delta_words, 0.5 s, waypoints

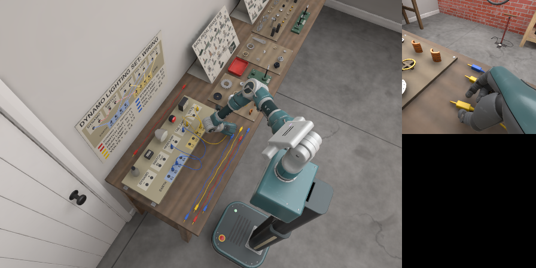R 208 1488 833, 15 84 52, 96 0 -27, 13, tips 15 27 124, 15 67 126, 7 43 74, -10 40 66, -21 39 59. Base. Camera 1482, 2 89 46, 100 -2 0

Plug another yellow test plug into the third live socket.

R down 13 near 1 tipaway 0 close 1t500500500i500500500m499500499r500500500l501500500 B500500500
